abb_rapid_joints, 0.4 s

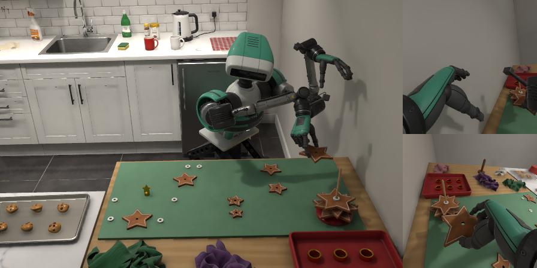R joints 132 40 -97 94 68 -107 131, 613 -221 193, 43 9 -90, 20 -98 0, 44, tips 15 8 124, 15 87 125, 6 45 63, -10 43 56, -22 42 51. L joints 94 -9 -16 102 10 -108 37, 547 4 391, 51 -38 -77, -84 -6 -53, 96, tips 15 12 123, 21 -106 124, 4 -106 125, -12 -107 122, -28 -104 102. Torso joints 167. Base. Camera 1372 -1542 1093, -63 60 -49, 70 71 -3
T_ROB_R: MoveAbsJ [132.0,39.8,-96.6,93.8,68.1,-106.7,131.1], vmax, fine, tool0;
T_ROB_R: g_MoveTo 43.9;
T_ROB_R: Set_thumb [15.2,7.5,124.3];
T_ROB_R: Set_index [15.1,87.5,125.3];
T_ROB_R: Set_middle [6.3,45.3,62.8];
T_ROB_R: Set_ring [-10.1,42.8,56.0];
T_ROB_R: Set_little [-21.8,41.9,51.3];
T_ROB_L: MoveAbsJ [94.4,-8.7,-15.9,101.6,9.5,-108.0,37.2], vmax, fine, tool0;
T_ROB_L: g_MoveTo 96.0;
T_ROB_L: Set_thumb [15.2,12.0,123.1];
T_ROB_L: Set_index [21.1,-105.7,124.2];
T_ROB_L: Set_middle [4.0,-106.3,125.3];
T_ROB_L: Set_ring [-12.5,-106.9,121.5];
T_ROB_L: Set_little [-28.1,-104.4,102.2];
Set_torso [167.0];
Set_base [0.0,0.0,0.0];

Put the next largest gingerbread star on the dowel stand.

T_ROB_R: MoveAbsJ [132.8,38.3,-94.9,72.8,64.5,-98.1,110.0], vmax, fine, tool0;
T_ROB_R: g_MoveTo 28.8;
T_ROB_R: Set_thumb [16.9,26.6,123.3];
T_ROB_R: Set_index [16.1,69.2,125.1];
T_ROB_R: Set_middle [6.3,44.6,62.6];
T_ROB_R: Set_ring [-10.6,42.3,56.5];
T_ROB_R: Set_little [-21.4,41.7,51.5];
T_ROB_L: MoveAbsJ [94.4,-8.8,-15.9,101.5,9.5,-108.0,37.2], vmax, fine, tool0;
T_ROB_L: Set_thumb [15.1,12.0,123.1];
